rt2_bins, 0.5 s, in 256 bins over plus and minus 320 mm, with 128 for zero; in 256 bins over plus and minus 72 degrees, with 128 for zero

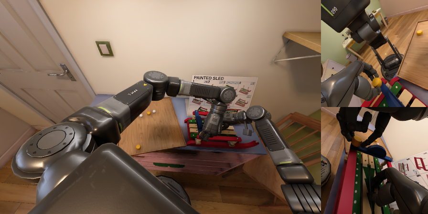R 527 -48 79, 1 1 -100, -1 100 1, 15, tips 15 32 124, 23 62 125, 6 63 125, -10 40 66, -22 39 59. L 395 10 147, 0 0 -100, 98 19 0, 23, tips 15 -26 125, 24 -65 125, 5 -64 126, -10 -43 56, -22 -42 51. Base. Head 34 49. Camera 55 44 658, 54 37 -75, 57 -82 0

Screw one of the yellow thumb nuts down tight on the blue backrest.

0 128 128 128 128 128 128 170 128 128 128 128 128 128 128 128 128 128 128 128 128 128 128 128 128 128 128 128 224 168 128 129 128 128 126 128 128 125 128 128 129 130 128 128 129 128 128 128 128 128
